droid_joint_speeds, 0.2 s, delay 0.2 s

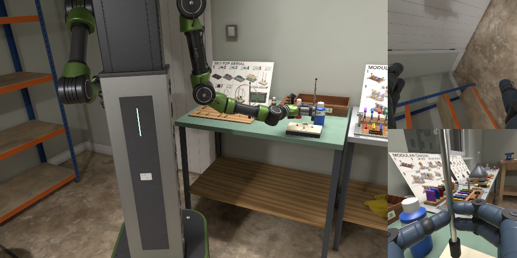R joints 89 -1 74 109 -42 -26, 159 -795 872, 1 -100 1, -100 -1 1, 2, tips 0 -11 128, 12 9 130, -12 9 130. L joints 2 -50 137 1 -67 -2, 315 222 882, 87 0 -50, -50 0 -87, 126, tips 0 75 145, 12 -74 147, -12 -74 147. Torso joints 637. Base. Camera -1258 -238 1367, 93 3 -37, 1 -100 -6

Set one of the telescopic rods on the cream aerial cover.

[-0.01, 0.06, -0.18, 0.13, -0.03, -0.17, 1.00, 0.000, 0.000, 0.000, 0.000, 0.000, 0.000, 0.000, 0.000, 0.000, 0.00, 0.00, 0.00, 0.00, 0.00, 0.00, 0.00, 0.000, 0.000, 0.000, 0.000, 0.000, 0.000, 0.000, 0.000, 0.000, 0.000, 0.000, 0.000, 0.00]
